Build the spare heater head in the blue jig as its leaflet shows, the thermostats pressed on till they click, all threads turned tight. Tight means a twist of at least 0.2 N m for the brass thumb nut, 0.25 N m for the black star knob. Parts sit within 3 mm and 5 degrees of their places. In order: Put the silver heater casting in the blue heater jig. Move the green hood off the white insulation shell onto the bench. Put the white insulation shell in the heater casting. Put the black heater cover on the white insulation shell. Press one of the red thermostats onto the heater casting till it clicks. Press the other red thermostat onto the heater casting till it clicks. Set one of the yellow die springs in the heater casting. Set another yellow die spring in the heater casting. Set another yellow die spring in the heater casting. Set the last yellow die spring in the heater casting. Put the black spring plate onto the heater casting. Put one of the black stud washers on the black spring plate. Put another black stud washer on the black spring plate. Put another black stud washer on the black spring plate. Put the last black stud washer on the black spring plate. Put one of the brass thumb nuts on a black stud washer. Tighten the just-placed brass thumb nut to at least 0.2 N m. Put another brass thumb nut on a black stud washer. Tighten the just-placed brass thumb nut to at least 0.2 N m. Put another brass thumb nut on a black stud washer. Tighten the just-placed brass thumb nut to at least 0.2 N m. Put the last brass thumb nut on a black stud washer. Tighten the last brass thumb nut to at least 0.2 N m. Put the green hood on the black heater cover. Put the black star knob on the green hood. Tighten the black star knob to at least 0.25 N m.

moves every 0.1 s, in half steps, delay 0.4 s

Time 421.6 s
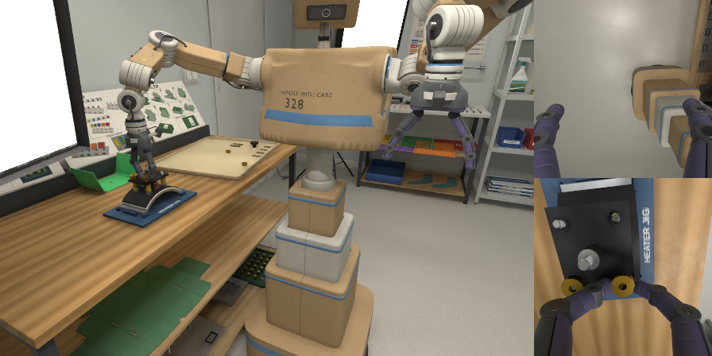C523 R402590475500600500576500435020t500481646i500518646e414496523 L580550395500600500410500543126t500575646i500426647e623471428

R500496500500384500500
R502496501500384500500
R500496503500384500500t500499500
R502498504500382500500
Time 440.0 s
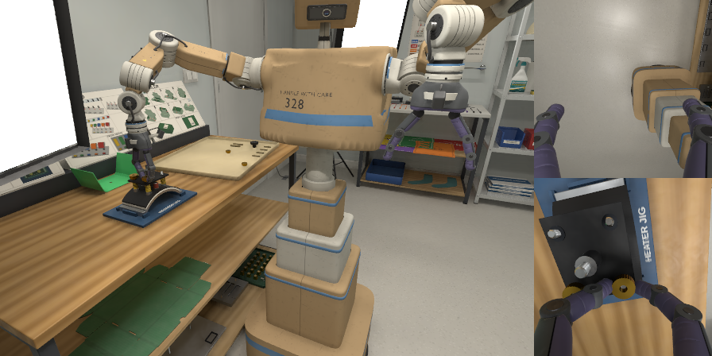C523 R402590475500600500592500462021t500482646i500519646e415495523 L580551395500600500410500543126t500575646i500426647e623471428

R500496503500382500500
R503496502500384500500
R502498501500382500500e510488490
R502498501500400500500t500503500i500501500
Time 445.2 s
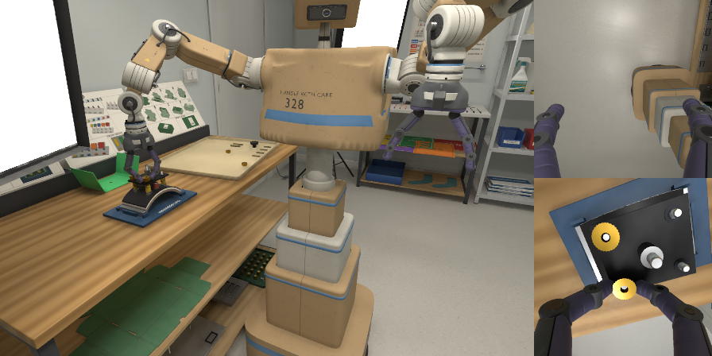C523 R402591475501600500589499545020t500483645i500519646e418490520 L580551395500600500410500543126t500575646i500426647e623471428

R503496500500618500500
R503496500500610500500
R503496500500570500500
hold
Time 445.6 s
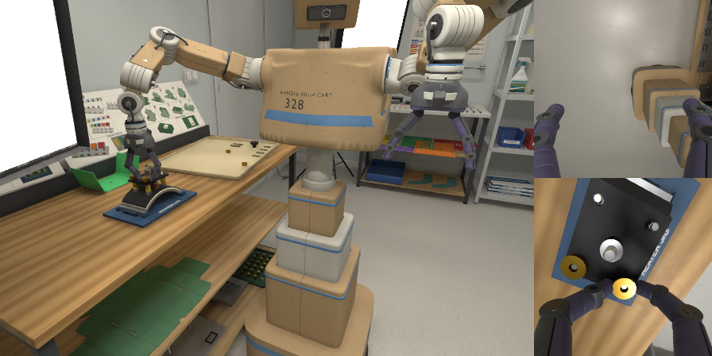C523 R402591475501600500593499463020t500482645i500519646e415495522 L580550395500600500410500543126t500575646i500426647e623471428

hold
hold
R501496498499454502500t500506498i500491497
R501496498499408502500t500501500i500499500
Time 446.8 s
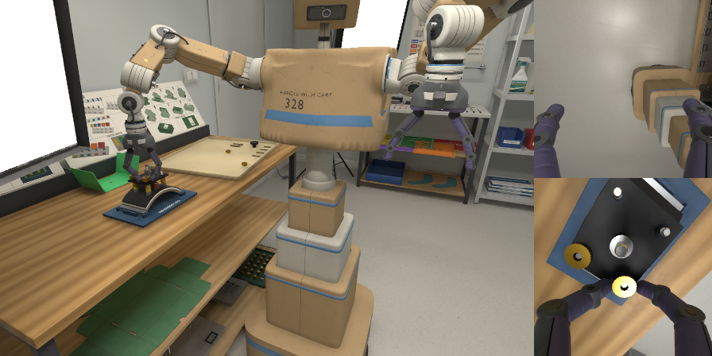C523 R402591474501600500594499534024t500480645i500521646e417492521 L580551395500600500410500543126t500575646i500426647e623471428

R502498501500474500500t500500501i500498500
R502498501500562500500t500505498i500491497
R502498501500608500500t500509496i500484494
R502498501499614502500t500511495i500482493
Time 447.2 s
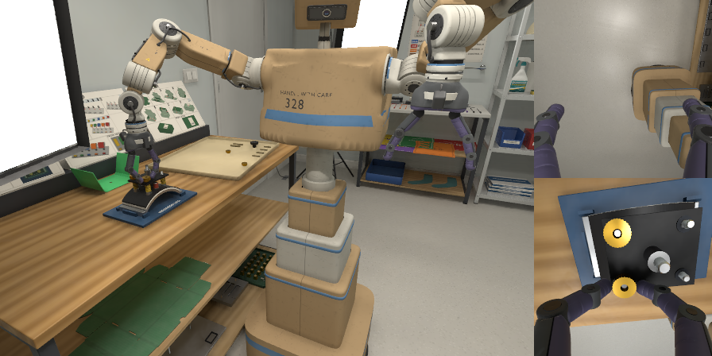C523 R402591475501600500538500593024t500481646i500521646e419488519 L580551395500600500410500543126t500575646i500426647e623471428

R502496501499618502500t500511496i500482493
R502496501500616500500i500482494
R502496501500618500500
R502496501500616500500
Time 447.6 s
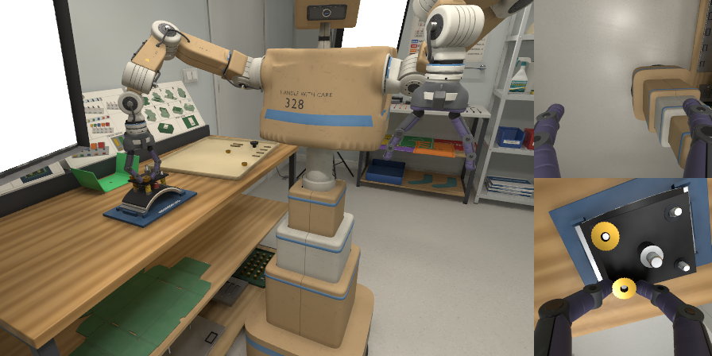C523 R402591475500600500590500544020t500482645i500519646e417491521 L580551395500600500410500543126t500575646i500426647e623471428

R503496502500616500500
R503496502500600500500t500509497i500488496e492524501
R503496502500526500500t500503499i500496499
R503496500500438500500t500499500i500502500
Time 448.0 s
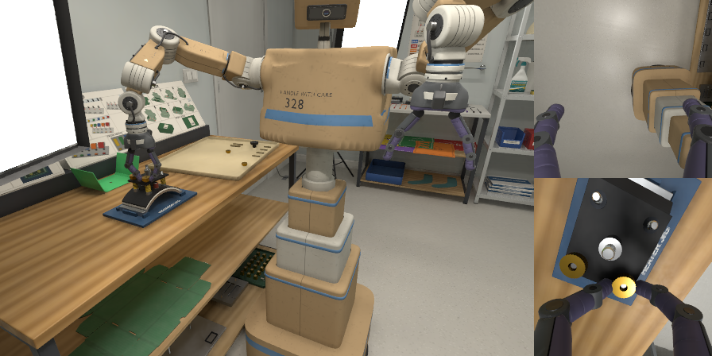C523 R402591475500600500596500472020t500482645i500519646e415494522 L580551395500600500410500543126t500575646i500426647e623471428

R503496500500394500500t500498500i500502500
R503498502500384500500
R503498502500382500500
R502496501500382500500
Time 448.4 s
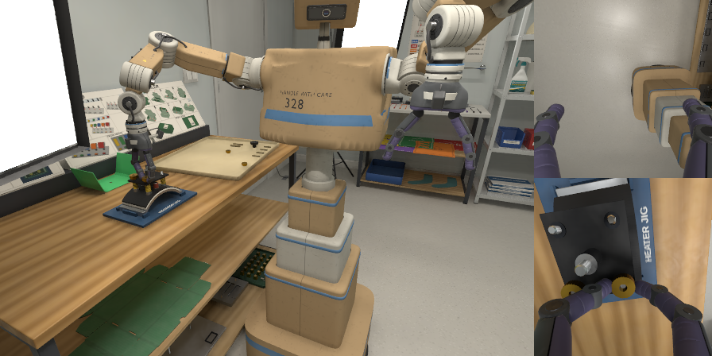C523 R402591475500600500593500462023t500480646i500520646e415496523 L580550395500600500410500543126t500575646i500426647e623471428

R502496501500384500500
R500496503500386500500
R502496504500384500500
R502496501499400502500t500502501i500501501
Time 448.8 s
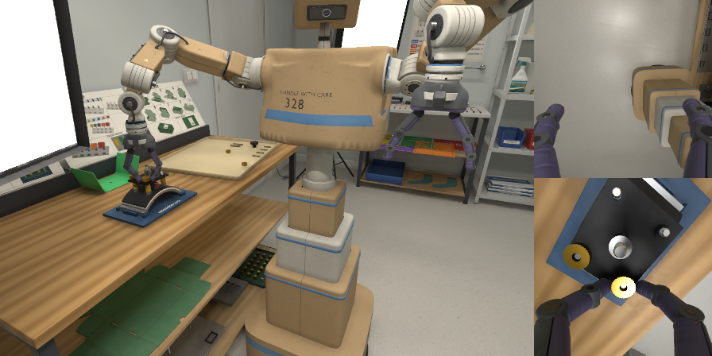C523 R402591474500600500594500535025t500479645i500521646e417492521 L580551395500600500410500543126t500575646i500426647e623471428

R502498501499476502500t500502500i500495499
R502498501500562500500t500507498i500488497e491516506
R500498503498608499500t500511495i500480493
R502498501500616500500t500511496i500481493
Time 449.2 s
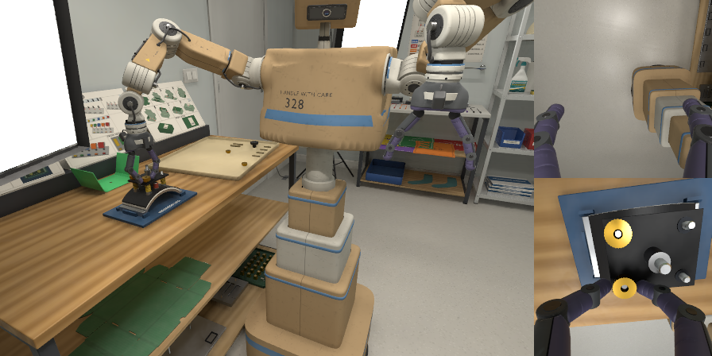C523 R402591475500600500541500591025t500480646i500522646e419488519 L580551395500600500410500543126t500575646i500426647e623471428

R502496501500616500500t500511496i500481493
R502496501500616500500
R502496501500618500500
R503496500500618500500
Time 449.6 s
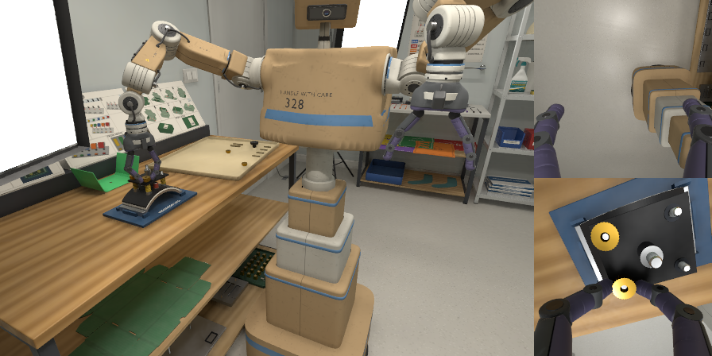C523 R402591475500600500585500553020t500483645i500519646e417491521 L580550395500600500410500543126t500575646i500426647e623471428

R503496500500614500500
R503496500500602500500t500509497i500487495
R502498501500524500500t500503499i500496499e498510496
R503496500500440500500t500499500i500501500
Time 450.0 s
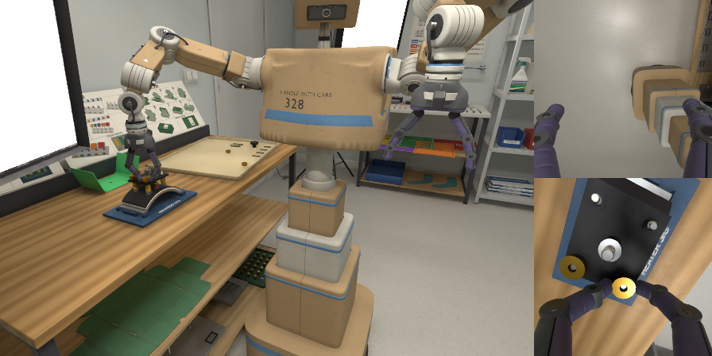C523 R402591475500600500593500463020t500482645i500518646e415494522 L580551395500600500410500543126t500575646i500426647e623471428

R503496500500394500500t500498500i500503500
R503496500500382500500
R502498504500384500500
R502496504499382502500e506488495
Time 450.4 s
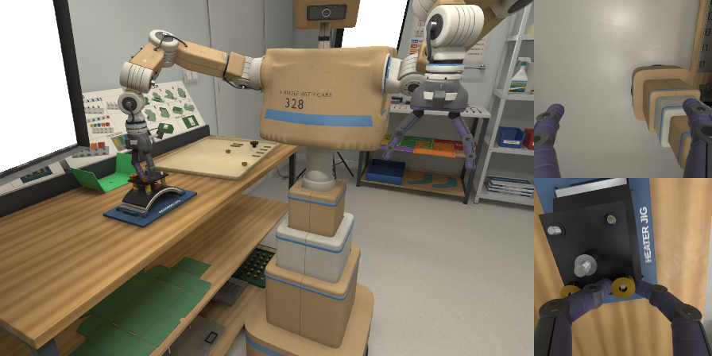C523 R402591475500600500593500462023t500480646i500519646e415495522 L580551395500600500410500543126t500575646i500426647e623471428

R502496504500384500500
R502496501500382500500
R502498501500384500500t500499500
R503498502500398500500t500500501i500501500
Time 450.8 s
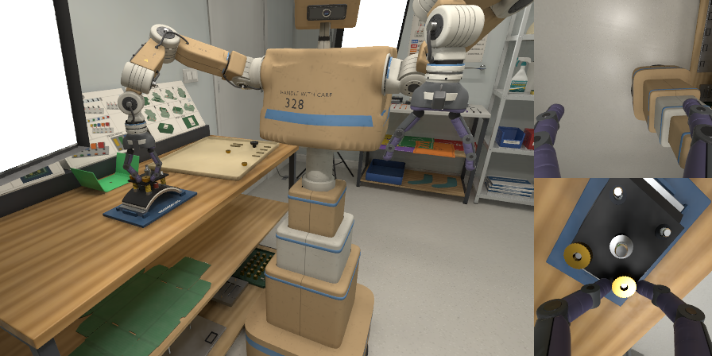C523 R402591475500600500590500543025t500479646i500522646e417492521 L580551395500600500410500543126t500575646i500426647e623471428

R502496501500478500500t500503499i500495499
R502496501500562500500t500508498i500488497
R500498503497606500500t500513495i500481493
R502498501499614502500i500482493
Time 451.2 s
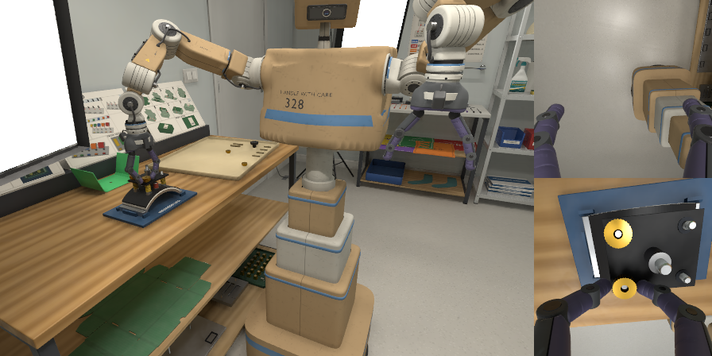C523 R402591475500600500538499593026t500479646i500522646e419488519 L580551395500600500410500543126t500575646i500426647e623471428

R502498501500618500500t500511496i500482493
R502498501500616500500i500482494
R502496501500618500500e489524504
R503496500500616500500
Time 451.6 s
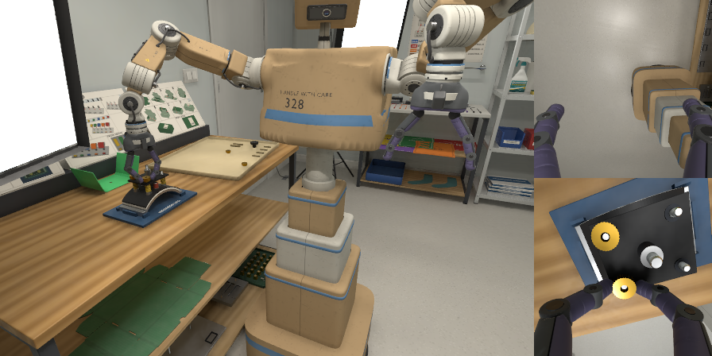C523 R402591475500600500585500553020t500483645i500519645e417491521 L580550395500600500410500543126t500575646i500426647e623471428

R503498500500616500500
R503498500500610500500
R503498500500570500500
hold
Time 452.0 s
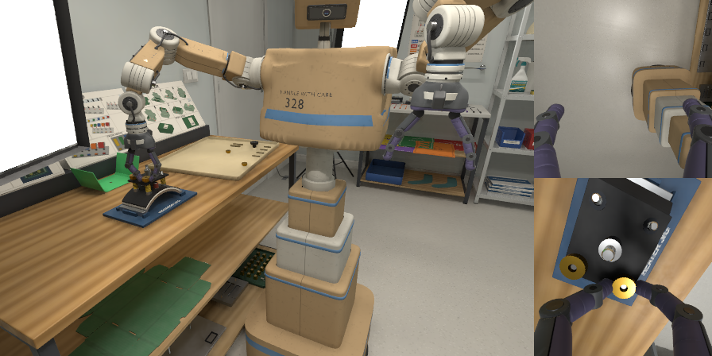C523 R402591475500600500593500462020t500482645i500518646e415495522 L580550395500600500410500543126t500575646i500426647e623471428

hold
hold
hold
hold
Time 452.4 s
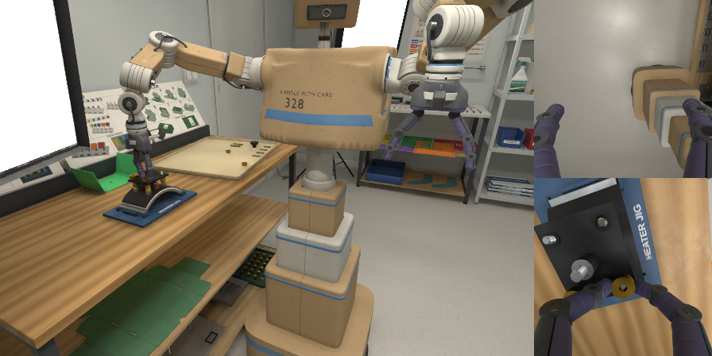C523 R402591475500600500569500428020t500482645i500518646e414497523 L580551395500600500410500543126t500575646i500426647e623471428

R503496500500492500500i500485495
R503496500500454500500t500506498i500493498
R503498500498410499500t500499500i500501500
R503498500498388499500t500497500i500502500
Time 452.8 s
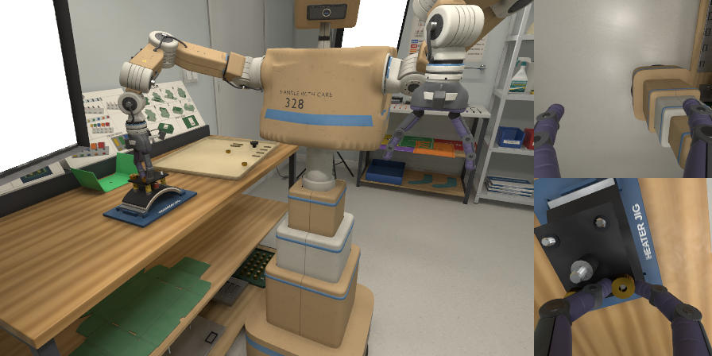C523 R402591475500600500570500428020t500482645i500518646e414497523 L580551395500600500410500543126t500575646i500426647e623471428

R502496501500382500500e507490490
R503496502500382500500
R502496504500384500500
R503496502499382502500
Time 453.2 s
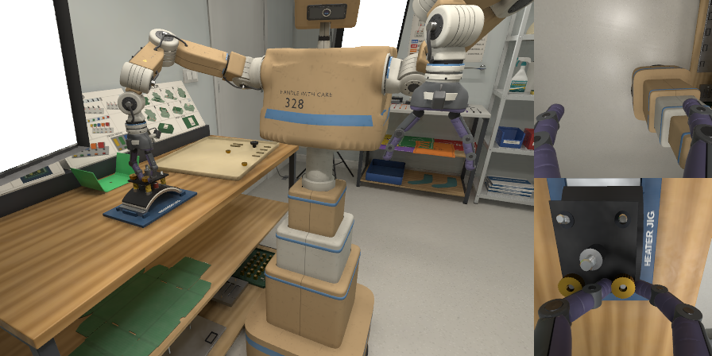C523 R402591474501600500598499482024t500479646i500520646e415494522 L580551395500600500410500543126t500575646i500426647e623471428

R502496501499384502500
R502496501500384500500
R500496503500398500500t500503500i500501500
R500498503500476500500t500502500i500495499
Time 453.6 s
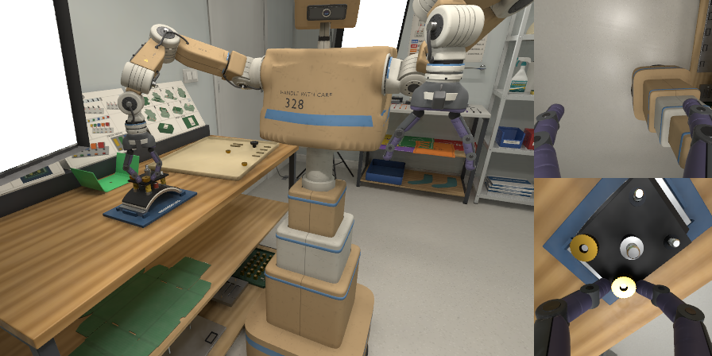C523 R402591475500600500585500552025t500479645i500521646e417491521 L580551395500600500410500543126t500575646i500426647e623471428

R502498501500562500500t500506498i500488497
R502498501500608500500t500510496i500481493
R502496501500614500500t500511496i500481493
R502496501499618502500
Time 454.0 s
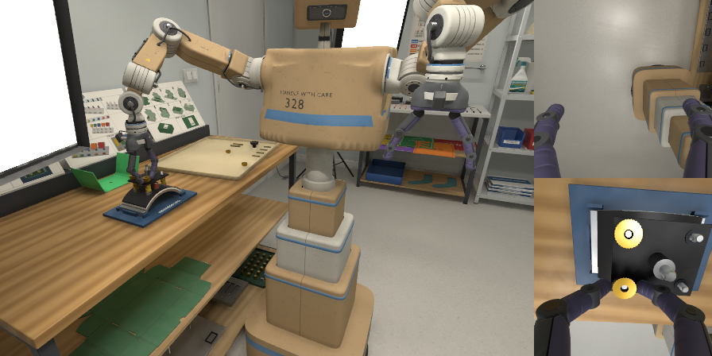C523 R402591475500600500542499591024t500481645i500521646e419488519 L580551395500600500410500543126t500575646i500426647e623471428

R502496501499620502500e487526508
R502496501500620500500
R503498500500616500500t500511496
R503496500500616500500
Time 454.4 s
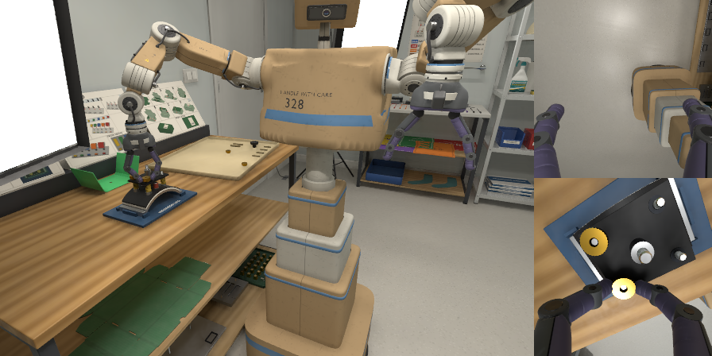C523 R402591475500600500594500535020t500482645i500519646e417492521 L580551395500600500410500543126t500575646i500426647e623471428

R502496501500600500500t500508497i500487495
R502496501500524500500t500503499i500496499
R503496500500438500500t500499500i500501500
R503496500500394500500t500498500i500502500
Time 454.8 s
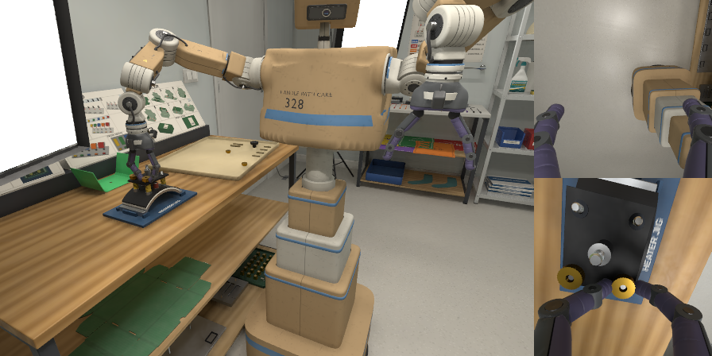C523 R402591475500600500583500445020t500482645i500518646e415496523 L580551395500600500410500543126t500575646i500426647e623471428

R502498501498384499500e507490490
R503498502500382500500
R502496504500382500500
R502496504500382500500
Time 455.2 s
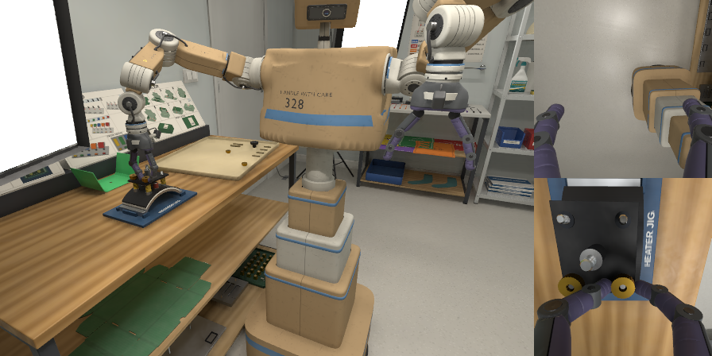C523 R402591475500600500596500472023t500479645i500520646e415494522 L580551395500600500410500543126t500575646i500426647e623471428

R502496501500382500500
R502498501499386502500e510488487
R502496501499398502500t500503501i500501501
R500498503500476500500t500502500i500496499
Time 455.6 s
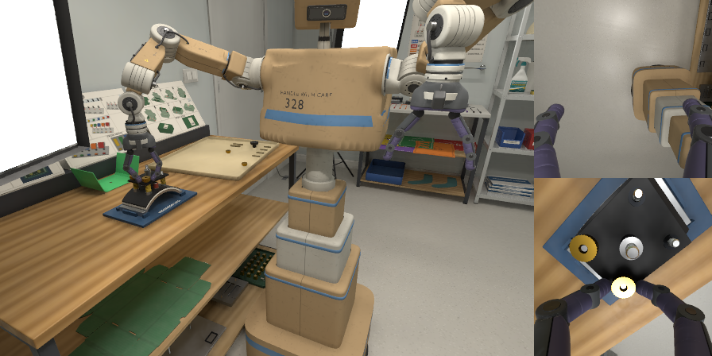C523 R402591475501600500585499553025t500479645i500521646e417491520 L580551395500600500410500543126t500575646i500426647e623471428

R502496501500560500500t500506498i500489497
R502498501500606500500t500511496i500481493
R502496501500616500500t500511496i500481493
R502496501500616500500t500511496
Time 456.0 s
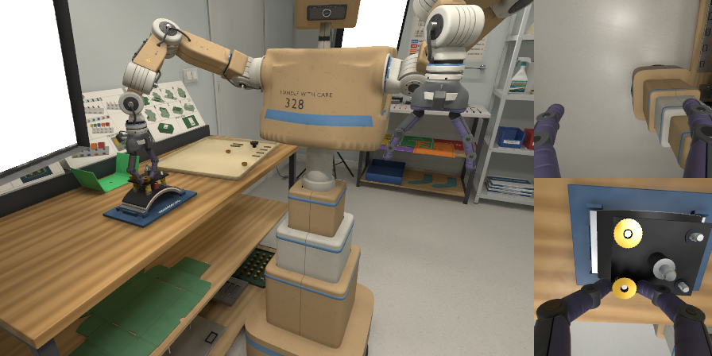C523 R402591475500600500542499591024t500481646i500521646e419489519 L580551395500600500410500543126t500575646i500426647e623471428

R502496501499618502500
R502496501499618502500
R503496502500616500500e490524503
R503496500500618500500
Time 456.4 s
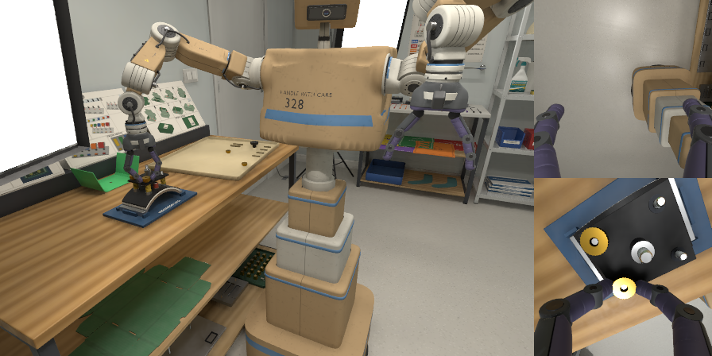C523 R402591475501600500597499524020t500482645i500519646e417492521 L580551395500600500410500543126t500575646i500426647e623471428

R503496500498608499500
R503496500500568500500
R504496501500528500500
R503496500500504500500
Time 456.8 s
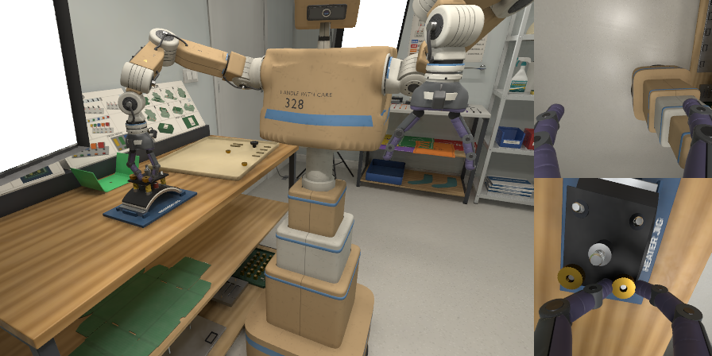C523 R402591475500600500583500445020t500482645i500518646e415496523 L580550395500600500410500543126t500575646i500426647e623471428

hold
hold
R503496502500454500500t500509497i500488496
R502496501500408500500t500503499i500496499
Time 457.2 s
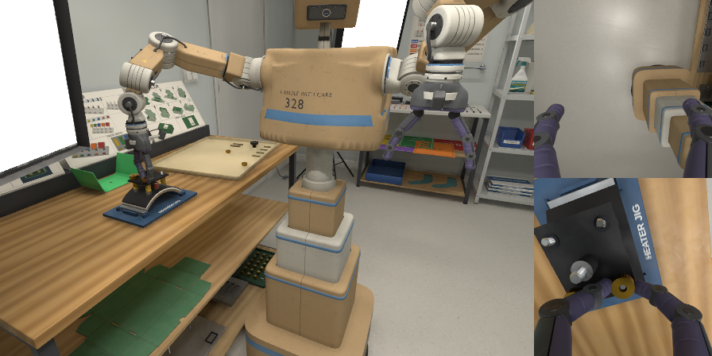C523 R402591475500600500570500428020t500481645i500518646e414497523 L580551395500600500410500543126t500575646i500426647e623471428

R503496500500384500500t500499500i500501500
R503496500499380502500t500497500i500502500
R503496502500386500500e506490492
R502496504500386500500t500499500
